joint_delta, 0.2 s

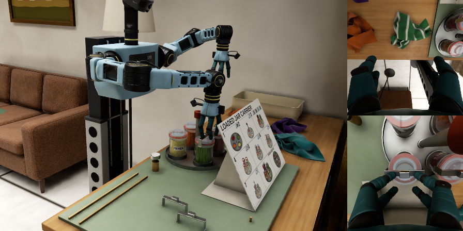R joints 92 24 -96 87 92 -85 -27, 496 -65 156, -1 0 -100, 1 100 0, 34, tips 18 -25 131, 19 25 131, -19 25 131, -19 -25 131. L joints 166 75 -145 122 113 -98 130, 363 325 309, 0 0 -100, 0 -100 0, 112, tips 19 66 131, 19 -66 131, -19 -66 131, -19 66 131. Torso joints 707. Base. Camera 973 -1160 611, -48 82 -31, 86 52 3

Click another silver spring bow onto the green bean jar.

R515501512502512482501499t500501499i500500500m500500500r500500499 B500500500
